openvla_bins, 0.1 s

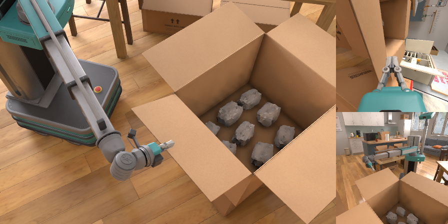R 8 108 1116, 72 -27 64, 32 -69 -65, 0. Camera 1907, -1 -52 -86

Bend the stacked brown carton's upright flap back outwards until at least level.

128 133 136 128 128 128 1
